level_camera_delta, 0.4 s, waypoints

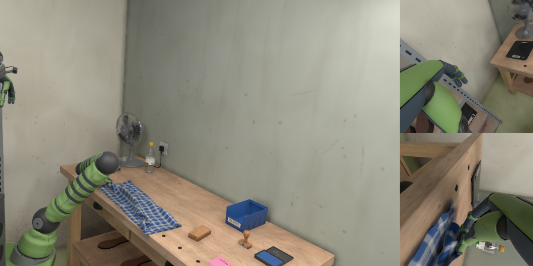R -472 764 1895, 71 51 49, -58 3 81, 0, tips 14 28 147, 22 44 144, 5 42 143. L -936 308 1658, 0 100 0, 19 0 -98, 118, tips 15 27 141, 23 -110 144, 6 -110 144. Camera 816, 2 21 98, 100 -10 0

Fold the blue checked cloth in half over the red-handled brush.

R481526491501499499500t502519499i497489495m500495497 L500500500500500500500
